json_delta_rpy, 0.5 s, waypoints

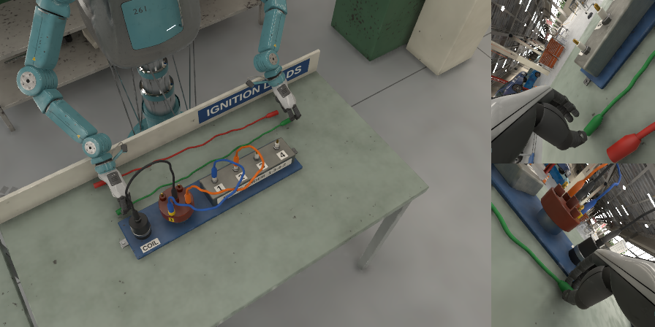R 541 -373 20, 21 -16 -96, 98 4 21, 10, tips 14 34 124, 21 58 126, 4 60 125. L 531 299 52, 6 24 -97, -100 -1 -7, 30, tips 15 -25 125, 22 -69 126, 4 -69 125. Base. Camera 1339 -439 1390, -45 30 -84, 54 84 2

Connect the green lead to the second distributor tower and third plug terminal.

{"right": {"position": {"x": -10.0, "y": -0.1, "z": -2.3}, "rotation": {"roll": 0.0, "pitch": 0.3, "yaw": 0.0}, "grip": 0.13, "thumb": {"thumb_x": 0.3, "thumb_y": -1.5, "thumb_z": 0.0}, "index": {"index_x": 0.0, "index_y": 1.2, "index_z": 0.1}, "middle": {"middle_x": 0.0, "middle_y": 1.6, "middle_z": 0.0}}, "left": {"position": {"x": 0.4, "y": -7.1, "z": -7.4}, "rotation": {"roll": 0.0, "pitch": 0.1, "yaw": 0.0}, "thumb": {"thumb_x": 0.2, "thumb_y": 0.6, "thumb_z": 0.0}, "index": {"index_x": 0.0, "index_y": -0.1, "index_z": 0.0}, "middle": {"middle_x": 0.0, "middle_y": -0.1, "middle_z": 0.0}}}
